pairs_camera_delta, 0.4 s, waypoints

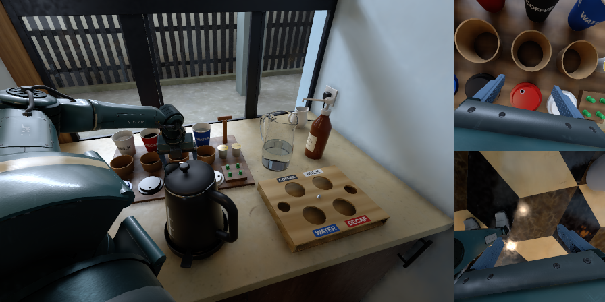R 302 923 321, 1 81 59, 73 39 -55, 110. L -168 36 769, -4 62 78, 99 -9 12, 96. Base. Head 44 37. Camera 1420, 0 -80 -60

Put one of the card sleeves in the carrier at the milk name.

R: position x=+0 y=+0 z=+0 | L: position x=+34 y=-53 z=+7 rotation rx=+2.0 ry=+15.9 rz=+11.8 grip=-3 | base forward=+0 left=+0 turn_left=+0.0
